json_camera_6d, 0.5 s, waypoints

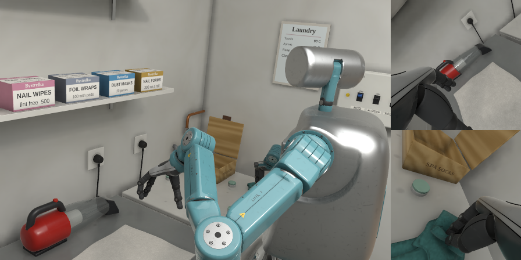R 306 264 1733, -8 96 28, -16 -29 94, 0, tips 16 39 124, 21 49 125, 7 49 125. L -97 197 1021, -8 96 28, 90 19 -40, 96, tips 15 12 123, 21 -106 124, 4 -106 125. Base. Camera 744, 9 -96 -28
{"right": {"position": [0.306, 0.264, 1.733], "rotation": [-0.983, -0.034, -0.182, -0.164, -0.286, 0.944], "gripper": 0.000, "thumb": [0.016, 0.039, 0.124], "index": [0.021, 0.049, 0.125], "middle": [0.007, 0.049, 0.125]}, "left": {"position": [-0.097, 0.197, 1.021], "rotation": [0.435, -0.220, 0.873, 0.897, 0.195, -0.398], "gripper": 0.096, "thumb": [0.015, 0.012, 0.123], "index": [0.021, -0.106, 0.124], "middle": [0.004, -0.106, 0.125]}, "base": [0.000, 0.000, 0.000]}

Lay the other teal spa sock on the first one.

{"right": {"position": [0.309, 0.259, 1.661], "rotation": [-0.983, -0.036, -0.181, -0.163, -0.287, 0.944], "gripper": 0.062, "thumb": [0.015, 0.008, 0.124], "index": [0.021, 0.085, 0.125], "middle": [0.004, 0.085, 0.125]}, "left": {"position": [-0.096, 0.197, 1.021], "rotation": [0.434, -0.215, 0.875, 0.896, 0.200, -0.395], "gripper": 0.096, "thumb": [0.015, 0.012, 0.123], "index": [0.021, -0.106, 0.124], "middle": [0.004, -0.106, 0.125]}, "base": [0.000, -0.001, 0.000]}
